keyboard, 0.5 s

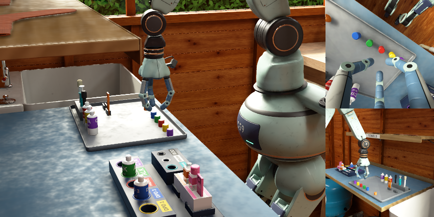R -29 433 1328, 0 100 -2, 32 -2 -95, 32, tips 0 -24 146, 21 12 147, -21 11 146. Base. Camera 512, 0 32 95, 100 1 0

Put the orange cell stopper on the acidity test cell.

> a23 f13 w125 x1
